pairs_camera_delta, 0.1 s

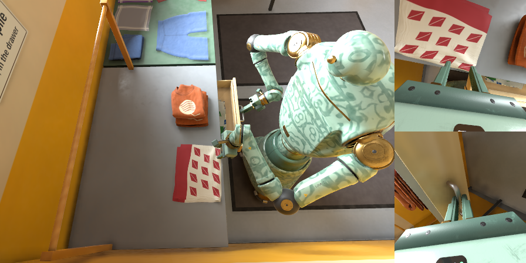R 271 -121 1341, -80 45 41, 57 33 75, 10. L 103 93 1049, -35 40 85, -2 -91 42, 44. Base. Camera 1896, -1 -41 -91

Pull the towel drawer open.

R: position x=+29 y=+1 z=-1 rotation rx=-0.5 ry=+0.5 rz=-0.6 grip=-10 | L: position x=+1 y=+0 z=-1 rotation rx=+0.0 ry=-0.1 rz=+0.0 | base forward=+0 left=+0 turn_left=+0.0
